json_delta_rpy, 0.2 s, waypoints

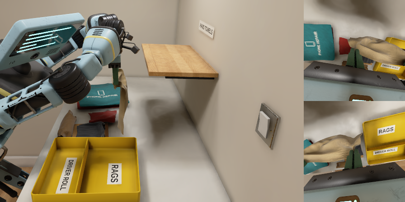R 516 -13 282, 6 1 -100, 1 -100 -1, 2. L 515 169 280, 16 1 -99, 0 -100 -1, 2. Base. Camera 529 -1074 661, 12 91 -40, 99 -11 5

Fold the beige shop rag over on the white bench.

{"right": {"position": {"x": 0.0, "y": 0.1, "z": 0.0}, "rotation": {"roll": 0.1, "pitch": 0.0, "yaw": 0.0}, "grip": 0.01}, "left": {"rotation": {"roll": 0.0, "pitch": 0.0, "yaw": 0.1}, "grip": 0.00}, "base": {"forward": 0.0, "left": 0.2, "turn_left": 0.0}}
